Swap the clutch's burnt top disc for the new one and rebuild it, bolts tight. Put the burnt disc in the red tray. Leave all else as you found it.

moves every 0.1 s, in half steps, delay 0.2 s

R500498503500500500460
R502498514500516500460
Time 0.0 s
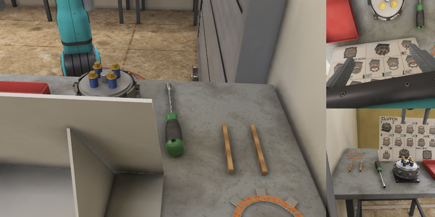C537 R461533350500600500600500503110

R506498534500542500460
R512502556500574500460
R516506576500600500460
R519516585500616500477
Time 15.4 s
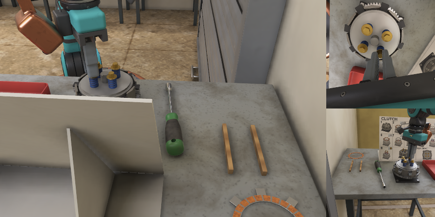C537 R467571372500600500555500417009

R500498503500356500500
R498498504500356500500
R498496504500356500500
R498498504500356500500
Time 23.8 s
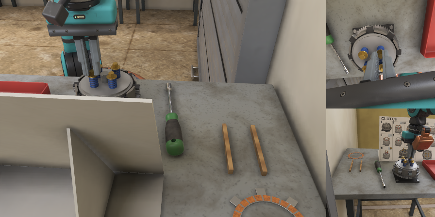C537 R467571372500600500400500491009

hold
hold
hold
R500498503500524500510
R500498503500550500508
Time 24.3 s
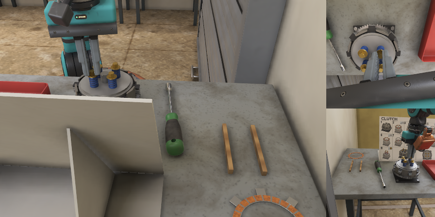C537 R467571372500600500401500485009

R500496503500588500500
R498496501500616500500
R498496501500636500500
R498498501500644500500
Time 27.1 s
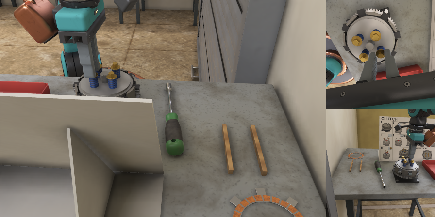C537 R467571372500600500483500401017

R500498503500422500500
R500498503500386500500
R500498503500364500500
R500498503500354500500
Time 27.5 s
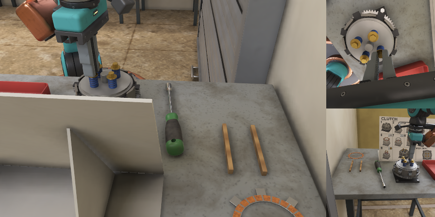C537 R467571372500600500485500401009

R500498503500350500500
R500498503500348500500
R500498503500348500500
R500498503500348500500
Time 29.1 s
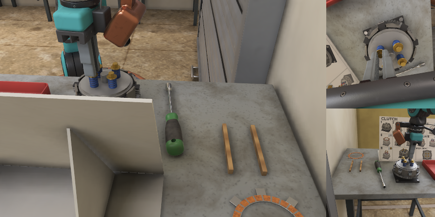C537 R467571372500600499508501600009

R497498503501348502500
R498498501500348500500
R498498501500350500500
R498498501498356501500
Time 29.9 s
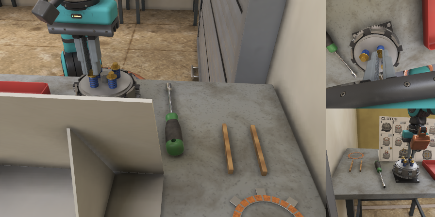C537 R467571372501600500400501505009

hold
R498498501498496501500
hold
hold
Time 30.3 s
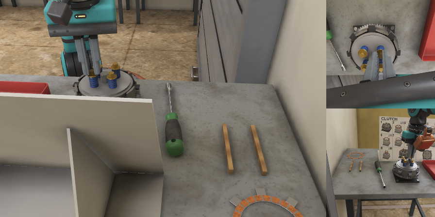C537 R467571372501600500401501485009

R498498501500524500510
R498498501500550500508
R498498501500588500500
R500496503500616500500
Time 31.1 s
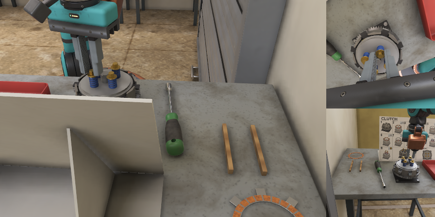C537 R467570372500600500409500540017

R498498501499650498500
R500498503499650498500
R500498503500650500500
R498498501500650500500
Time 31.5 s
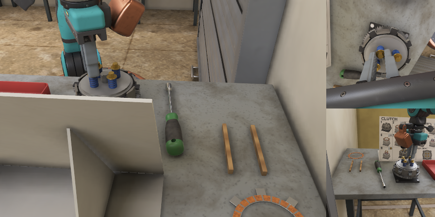C537 R467571372500600500457500590017

R498498501500650500500
R498498501499650498500
R500496503499650498500
R500496503500652500500
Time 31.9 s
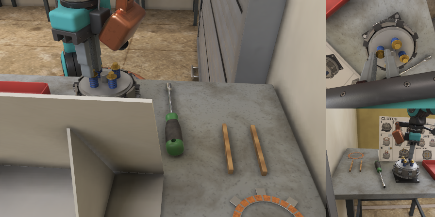C537 R467571372500600500546500589017

R500496503500652500500
R498498501500650500500
R498498501500650500500
R498498501500650500500
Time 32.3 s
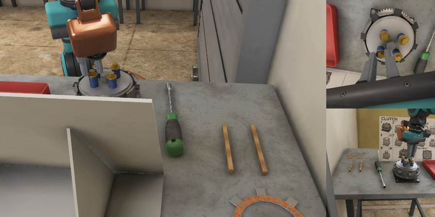C537 R467570372500600500593500536017

R498498501500650500500
R498498501500650500500
R500498503500650500500
R500498503500650500500
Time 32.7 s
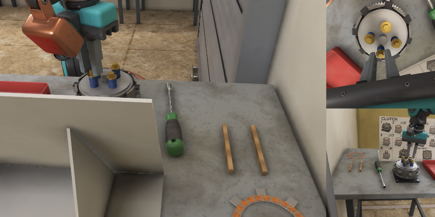C537 R467571372500600500585500448017

R500498503500650500500
R498498501500646500500
R498498501500618500500
R498498501500578500483
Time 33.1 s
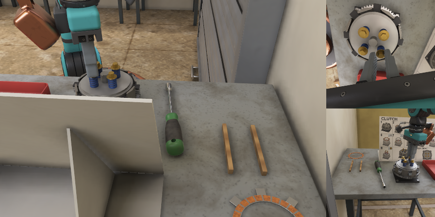C537 R467571372500600500520500402017

R498498501500522500500
R500498503500472500500
R500498503500422500500
R500496503500386500500
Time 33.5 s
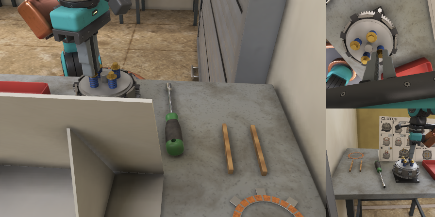C537 R467571372500600499470500405009

R500496503500364500500
R500496503500354500500
R500496503500350500500
R500496503500350500500
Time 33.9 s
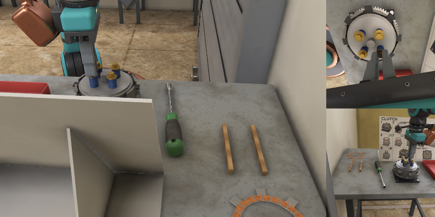C537 R467571372500600500520500402009

R500496503500348500500
R500496503500348500500
R500496503500348500500
R498496504500348500500
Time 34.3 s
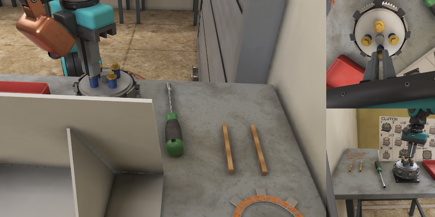C537 R467571372500600500585500447009

R498496504500348500500
R498496504500348500500
R498496504500348500500
R498496504500348500500
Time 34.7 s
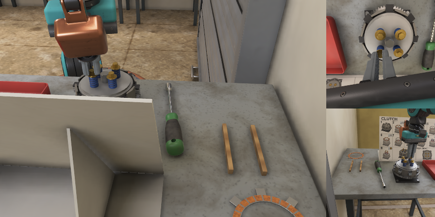C537 R467571372500600500599500516009

R498496504500348500500
R498496504500348500500
R497496503500348500500
R497498503500348500500
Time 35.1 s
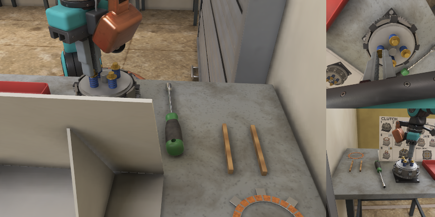C537 R467570372500600500547500588009

R497496503500348500500
R497496503501348502500
R497496503500348503500
R497496503498350501500
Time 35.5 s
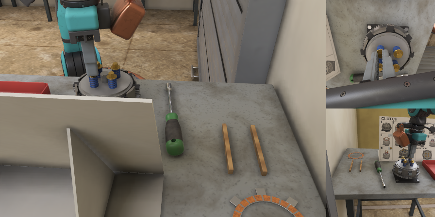C537 R467570372501600500467501595009

R498496501498350501500
R498498501500356500500
R498498501500384500500
R498498501498418501500
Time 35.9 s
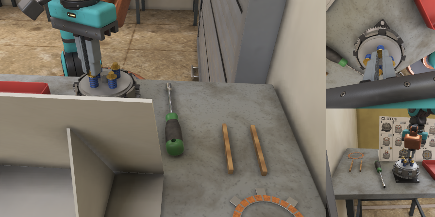C537 R467570372501600500408501540009

R498498501498454501500
hold
hold
hold
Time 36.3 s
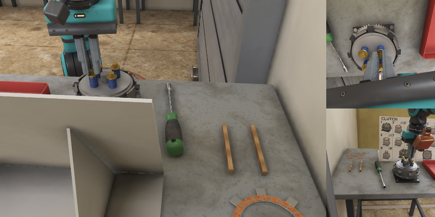C537 R467570372500600500401500488009

R498498501500498500500
hold
hold
hold
R498498501500524500510
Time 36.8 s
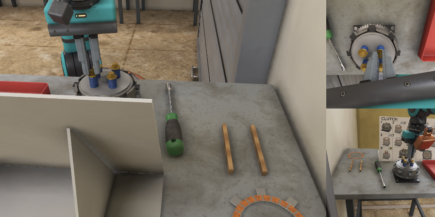C537 R467570372500600500401500484009

R498498501500550500508
R498498501500588500500
R500496503500616500500
R500496503500636500500
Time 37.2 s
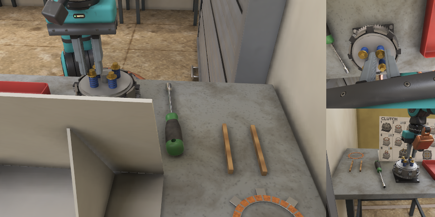C537 R467570372500600500400500499017

R500496503500646500500
R498498501500650500500
R498498501500650500500
R498498501499650498500
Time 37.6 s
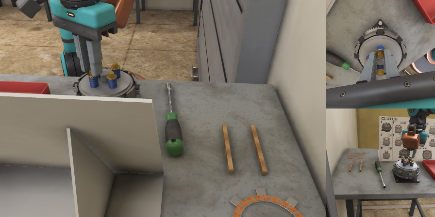C537 R467570372500600500418500558017

R498498501499650498500
R498498501499650498500
R500498503500650500500
R500498503500650500500
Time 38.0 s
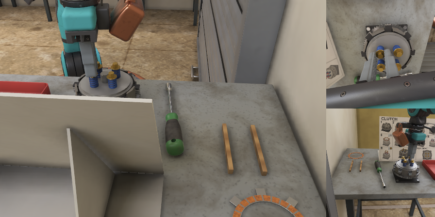C537 R467570372500600500487500599017

R500498503500650500500
R498498501500650500500
R498498501500650500500
R498498501500650500500
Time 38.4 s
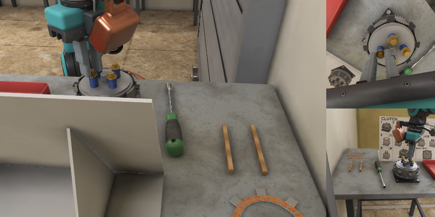C537 R467570372500600500563500577017

R500496503500650500500
R500496503500650500500
R500498503500650500500
R498498501498652501500
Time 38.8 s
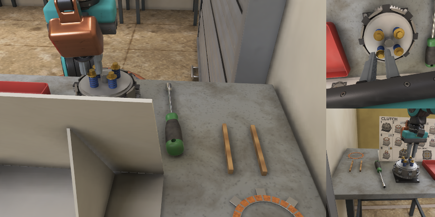C537 R467570372500600501600500497017

R498498501498652501500
R498498501500650500500
R498498501500650500500
R498498501500650500500
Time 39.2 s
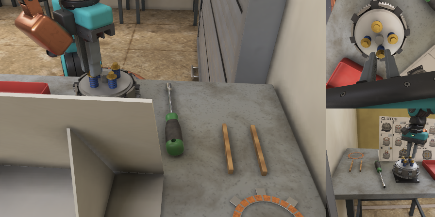C537 R467570372500600500565500424017

R500498500500644500500
R501498502500616500500
R500498503500578500483
R500498503500524500500
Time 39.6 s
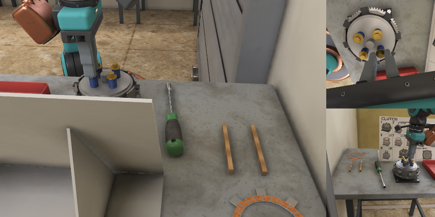C537 R467570372500600500500500400017

R500496503500474500500
R500496503500422500500
R500496503500386500500
R500496503500364500500
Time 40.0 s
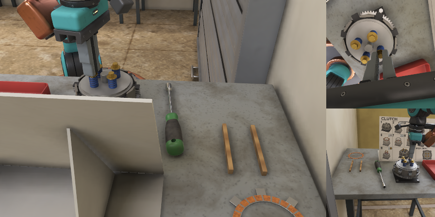C537 R467570372500600500478500402009

R500496503500354500500
R500496503500350500500
R500496503500348500500
R500496503500348500500
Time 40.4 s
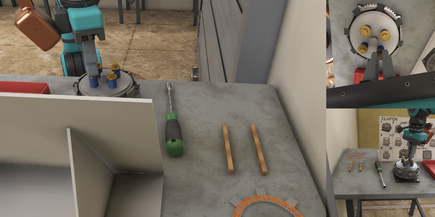C537 R467570372500600500548500412009

R500496503500348500500
R500496503500348500500
R500496503500348500500
R500496503500348500500
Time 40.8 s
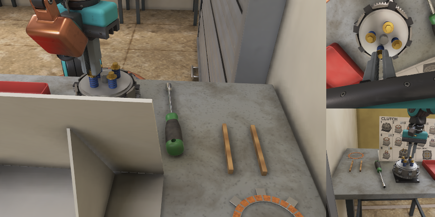C537 R467570372500600500594500465009

R500496503500348500500
R500496503500348500500
R500496503500348500500
R500494503500348500500
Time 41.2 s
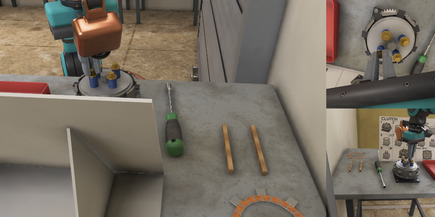C537 R467570372500600500584500554009

R500494503502348499500
R500494503502350499500
R500494503500350500500
R498492501500350500500
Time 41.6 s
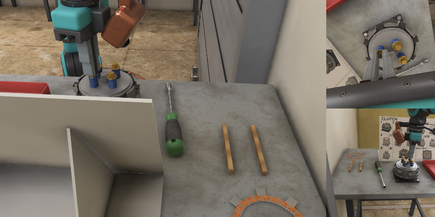C537 R467570372500600500518500598009

R498492501500350500500
R498492501500350500500
R500492503500350500500
R500492503500348500500
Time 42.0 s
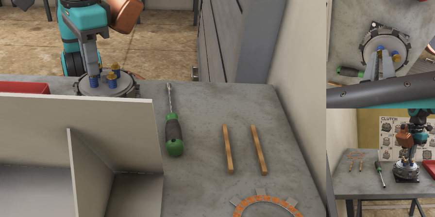C537 R467570372500600500440501580009

R500492503500354500500
R500492503498382501500
R498492501498418501500
R498492501500454500500
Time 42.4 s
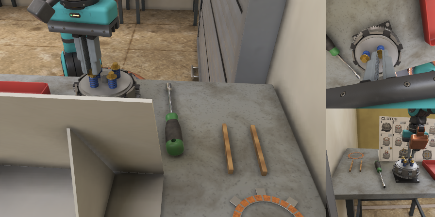C537 R467570372501600500402501521009

hold
hold
hold
hold
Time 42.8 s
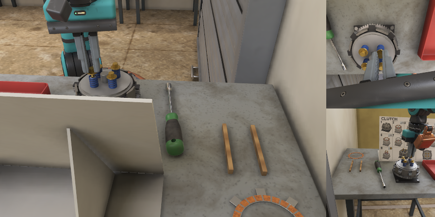C537 R467569372501600500401501485009

hold
R512482505500528500500
R528466507500560500500
R556464509500590500500
R579472511500610500500
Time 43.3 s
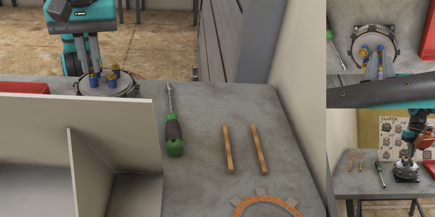C537 R467569372501600500401501487009

R596484512500620500500
R603490514500624500500
R607494515500626497500
R607496515500626497500
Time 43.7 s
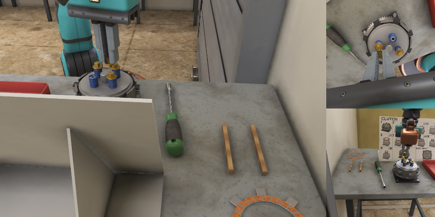C537 R478565374500600500408500540009

R607498515500628497500
R607498515499628498500
R608496514499628498500
R610498516499628498500
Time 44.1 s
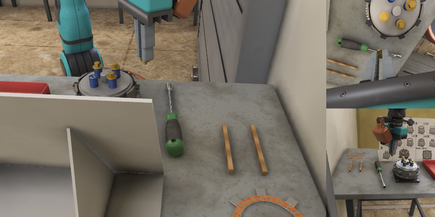C537 R493564375500600500447500585009

R610498516500630497500
R610502516500632497500
R610506516500634497500
R604522515499634498500
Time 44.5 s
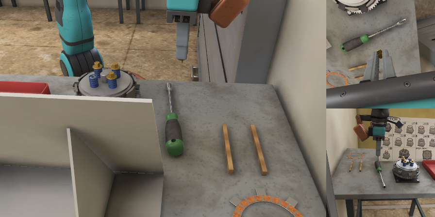C537 R512564377500600500523500597009

R594546513500636500500
R577570512500638500500
R556592509502642499500
R535604506499642498500
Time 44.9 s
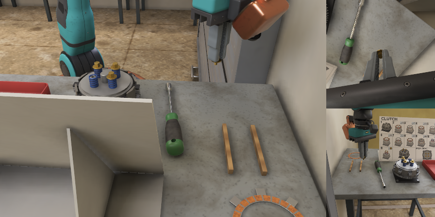C537 R529567379500600500582500557009

R520604504499636498500
R508594503499616498500
R503572503500584500500
R500548503500550500500
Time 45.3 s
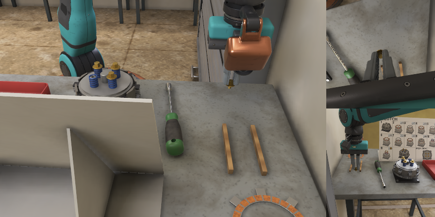C537 R536583380500600500599500485009

R498526501500526500500
hold
hold
hold
